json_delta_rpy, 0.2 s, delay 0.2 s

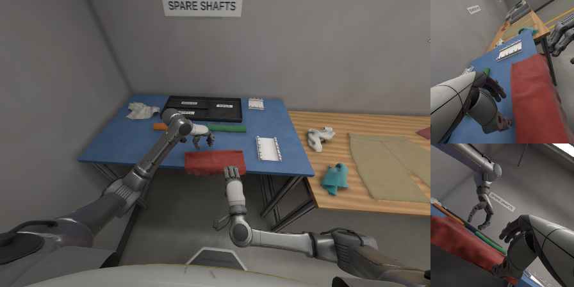R 461 -22 35, 81 12 -57, 56 9 82, 59, tips 12 13 134, 25 89 135, 6 89 135, -11 89 131. L 623 109 58, 2 -2 -100, -50 87 -3, 44, tips 14 -21 134, 25 -81 135, 7 -81 135, -11 -81 131. Base. Head 5 48. Camera 133 7 630, 66 6 -75, 9 -100 0

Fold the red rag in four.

{"right": {"position": {"x": 0.2, "y": 14.2, "z": -11.1}, "rotation": {"roll": 0.8, "pitch": -4.6, "yaw": -0.1}}, "left": {"position": {"x": -2.6, "y": -13.3, "z": -3.4}, "rotation": {"roll": 0.1, "pitch": 0.0, "yaw": -5.0}}}
